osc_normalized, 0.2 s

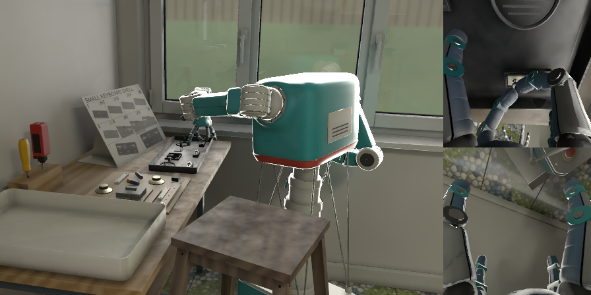R 152 -253 553, -2 2 -100, 99 13 -2, 126, tips 0 -73 123, 72 0 123, 0 72 123, -72 0 123. L 535 6 758, 0 0 -100, 98 -18 0, 4, tips 0 8 111, 75 0 122, 0 -9 111, -76 0 122. Base. Camera -731 1392 1291, 61 -74 -29, -76 -64 3

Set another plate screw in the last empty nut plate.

[0.000, 0.000, 0.000, 0.000, 0.000, 0.000, -1.00, 0.000, 0.000, 0.000, 0.000, 0.000, 0.000, 0.000, 0.000, 0.000, 0.000, 0.000, 0.000, 0.002, -0.001, 0.040, 0.000, 0.000, 0.000, 1.00, 0.000, 0.000, 0.000, 0.000, 0.000, 0.000, 0.000, 0.000, 0.000, 0.000, 0.000, 0.000, 0.000, 0.000, 0.000]
